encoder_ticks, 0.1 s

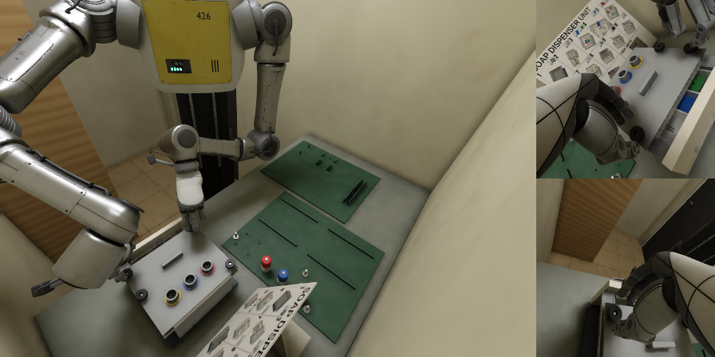R joints 65 38 -79 83 101 -101 -136, 568 -210 163, 0 0 -100, -97 -23 0, 34, tips 15 26 134, 26 75 135, 6 76 135, -11 44 71. L joints 13 0 -61 109 -25 -102 65, 444 -49 162, 0 0 -100, -99 -14 0, 34, tips 14 -25 134, 25 -76 136, 7 -75 135, -11 -43 71. Torso joints 926. Base. Camera 923 49 752, -72 18 -67, 19 98 6
2788,2481,1153,2987,3198,903,499,34,15,26,134,26,75,135,6,76,135,-11,44,71,2194,2049,1358,3292,1764,888,2785,34,14,-25,134,25,-76,136,7,-75,135,-11,-43,71,926,0,0,2048

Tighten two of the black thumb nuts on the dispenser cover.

2788,2481,1153,2987,3199,903,501,34,14,25,134,26,76,135,6,76,135,-11,44,71,2194,2050,1359,3291,1764,888,2785,34,14,-26,134,25,-76,136,7,-76,135,-11,-43,71,926,0,0,2048
